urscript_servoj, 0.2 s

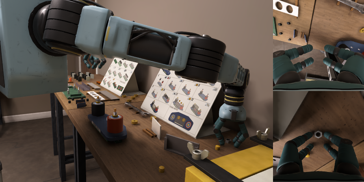R joints 74 43 -86 55 -96 77 -105, 580 -366 15, 0 0 -100, 47 -88 1, 28, tips 18 -22 131, 19 21 131, -19 22 131, -19 -22 131. L joints 106 66 -96 116 -80 94 -39, 422 261 206, 0 -1 -100, 2 -100 1, 24, tips 19 20 109, 19 -20 109, -19 -19 109, -19 20 109. Torso joints 735. Base. Camera -129 -654 334, 66 72 -21, 74 -67 3
servoj([1.2939, 0.7511, -1.5073, 0.9684, -1.6725, 1.3477, -1.8362]) # right
rq_move(192) # right
set_thumb([0.018, -0.022, 0.131]) # right
set_index([0.019, 0.021, 0.131]) # right
set_middle([-0.019, 0.022, 0.131]) # right
set_ring([-0.019, -0.022, 0.131]) # right
servoj([1.8483, 1.1531, -1.6790, 2.0220, -1.4045, 1.6459, -0.6852]) # left
rq_move(201) # left
set_thumb([0.019, 0.020, 0.109]) # left
set_index([0.019, -0.020, 0.109]) # left
set_middle([-0.019, -0.019, 0.109]) # left
set_ring([-0.019, 0.020, 0.109]) # left
set_torso([0.735])
set_base([0.000, 0.000, 0.0000])

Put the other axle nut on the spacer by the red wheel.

servoj([1.2916, 0.7490, -1.5072, 0.9635, -1.6712, 1.3460, -1.8387]) # right
rq_move(204) # right
set_thumb([0.018, -0.018, 0.131]) # right
set_index([0.019, 0.016, 0.131]) # right
set_middle([-0.019, 0.016, 0.131]) # right
set_ring([-0.019, -0.018, 0.131]) # right
servoj([1.8478, 1.1509, -1.6792, 2.0194, -1.4044, 1.6460, -0.6857]) # left
rq_move(200) # left
set_ring([-0.019, 0.019, 0.109]) # left
set_base([0.000, 0.000, -0.0001])
